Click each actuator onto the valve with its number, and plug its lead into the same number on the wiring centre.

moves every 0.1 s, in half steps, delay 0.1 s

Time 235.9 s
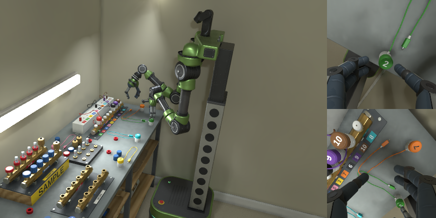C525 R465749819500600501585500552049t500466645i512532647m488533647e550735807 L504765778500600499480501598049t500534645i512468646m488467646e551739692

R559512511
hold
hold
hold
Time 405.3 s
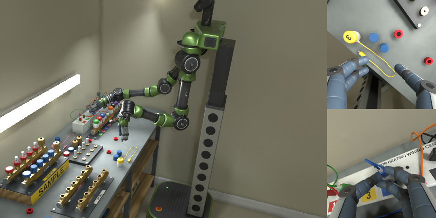C525 R391762768427567513541528587000t500493643i512513646m488494640e522705780 L460752664500600500456500590050t500534645i512468646m488468646e546720675

hold
Rt500532476i500467482
hold
R504514504
hold
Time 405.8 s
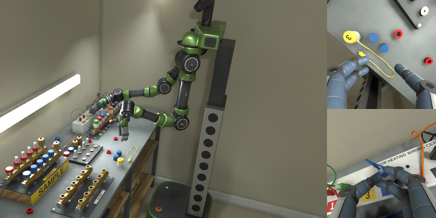C525 R391763768427567513541528587000t500494642i512513647m488494640e522705780 L460752664500600500456500590050t500534645i512468646m488468646e546720675

hold
R504506502500500500500t500528481i500469484m500490493
R502500500t500513492i500483492m500503500
R502498502t500493501i500499498m500519505
R502498502500500500500t500486503i500505500m500524506
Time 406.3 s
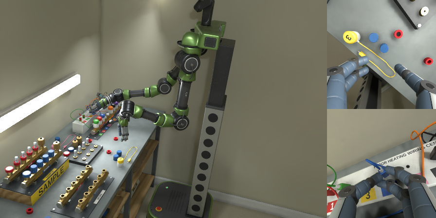C525 R391763768427567513541527587000t500494642i512514647m488497640e522705780 L460752664500600500456500590050t500534645i512468646m488468646e546720675

Rt500484504i500505500m500521506
R504496504t500488503i500505500m500517505
R502494506t500496501i500503500m500515504
R504498506i500501500m500512503
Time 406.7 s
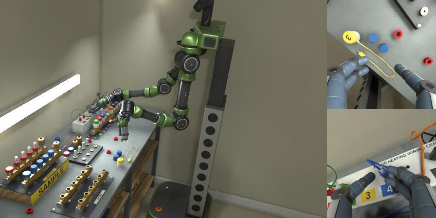C525 R391763768427567513541528587021t500478646i512519646m488514645e522706780 L460752664501600500456500590050t500534645i512468646m488468646e546720675

R504498506m500511503
R506498506t500501499i500499500
Rt500501500m500509503
Rt500501500
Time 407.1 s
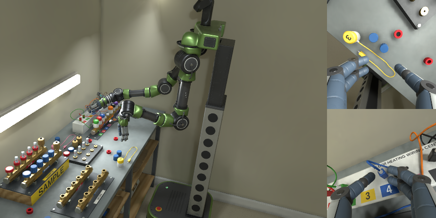C525 R392762769426566513541527587023t500479645i512519646m488519646e523706780 L460752664500600500456500590050t500534645i512468646m488468646e546720675

hold
hold
R512478499 L476492499500502504500
R522456499 L448486499498504506500
R532430496m500503501 L410478497497506510500
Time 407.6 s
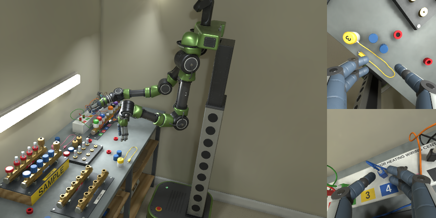C525 R392761769427567513541527587024t500480646i512519646m488524648e524706780 L459752664500600500457500590050t500534645i512468646m488468646e546720675

R538414494t500495500i500505500m500500499 L386474496495508512500
R546402494498502496500t500487500i500513500m500507498 L370468495495510514500
R554394497495506490500t500487500i500513501 L361466493495510516500
R573394508493510482500i500510500 L359466493495510516500
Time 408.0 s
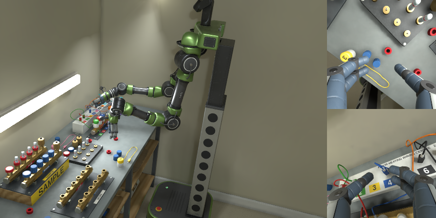C525 R398748768427567513541528587037t500473646i512526646m488528647e531711780 L441748663494600498461499592050t500534645i512468646m488468646e533719671

R593400521491512474500 L357466493495510516500
R614418536488514471500 L358464495495510516500
R627438549488514469500 L358464495495510518500
R635462559488516469500 L358464495495508518500
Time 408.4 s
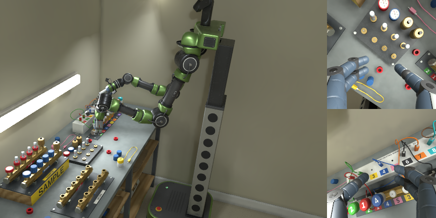C525 R412734771437576513549526583049t500466646i512533646m488533646e539714781 L418743662486599496466499594050t500534645i512468646m488468646e515715667

R637478563488514471500 L357464493495508518500
R638494567488514471500 L357464493495510516500
R638502569488514471500 L357464493495510516500
R636510569488514469500 L359464493495510516500
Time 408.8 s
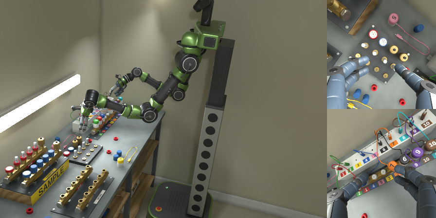C525 R432730780450586513559523577049t500466646i512533646m488533646e550717783 L396738660477597494471499596050t500534645i512468646m488468646e498707665

R636514571488514469500 L359464493495510518500
R636518571488514469500 L361466493495510518500
R636520573488514471500 L366466495495510516500
R636520571488514471500 L386470496495508514500
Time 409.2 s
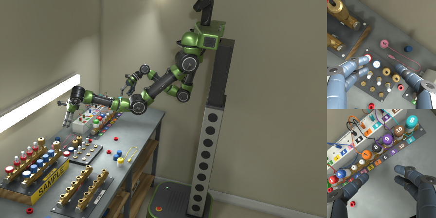C525 R453733791465593511568517571049t500466646i512533646m488533646e561719784 L373733659469595493476499597050t500534645i512468646m488468646e481694662

R634520571488512471500 L410476497497506512500
R634518571488512471500 L444484497
R636516571488512471500
R636512569488512471500
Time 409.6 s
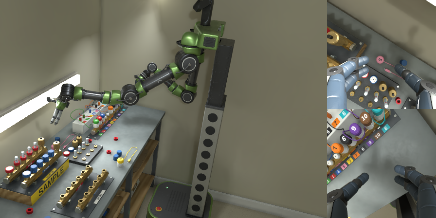C525 R474736802481598507575510565049t500466646i512533646m488533646e570720783 L359730658464593493479499598050t500534645i512468646m488468646e469680661

R632508567488512471500
R613502556491510474500
R591500545493508478500 L502498502
R558500529
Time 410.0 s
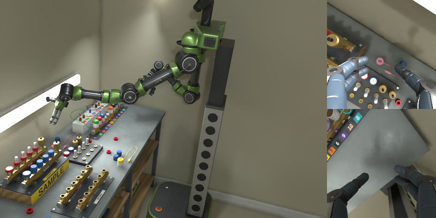C525 R493737812495600502580503560049t500466646i512533646m488533646e575720781 L358730658463593493479499598050t500534645i512468646m488468646e468678661

R531500516
R514500507500502496500
hold
hold
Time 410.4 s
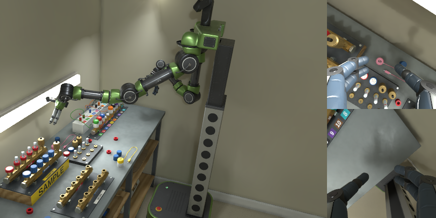C525 R498737815500600501581500559049t500466646i512533646m488533646e576720780 L358730658463593493479499598050t500534645i512468646m488468646e468678661

hold
hold
hold
L504496502
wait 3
R502500500 L504498502
R502506500e496508502 L504504502e498504502
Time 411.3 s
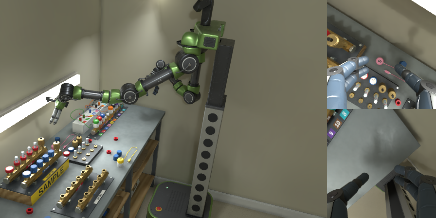C525 R499737815500600501581499558049t500466646i512533646m488533646e576720780 L358729658463593493479499598050t500534645i512468646m488468646e468678661

R502518500e496520502 L504516502e498516502
R502534500e496536502 L504534502e498532502
R502552500e498548502 L502550502e498544502
R502566502e502556500 L502564502e498552500
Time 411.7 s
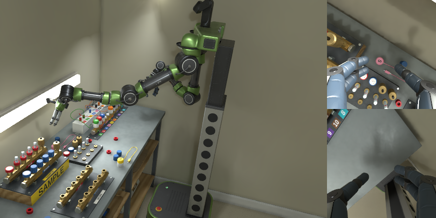C525 R499740815500600501581499558049t500466646i512533646m488533646e576722780 L359733659463593493479499598050t500534645i512468646m488468646e468680661

R502570502e502558498 L502568500e498554500
R502566502e500558500 L502564500e498554500
R502560500e498558502 L504558500e498554500
R502558500e498558502 L504556500e498554500
